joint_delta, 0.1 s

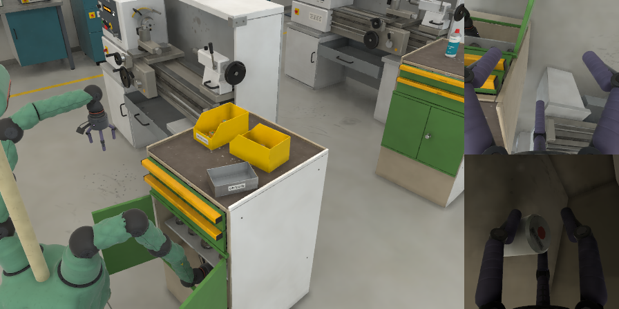R joints 58 58 69 23 -21 -56 85, 476 -605 88, 76 -57 -32, 25 -19 95, 57. L joints -37 35 -6 73 -16 91 39, 492 -55 740, 0 0 -100, 0 100 0, 102. Torso joints 14. Camera -917 -928 1707, 82 17 -55, 19 -98 -1

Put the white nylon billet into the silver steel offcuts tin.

R503489514507499489497461
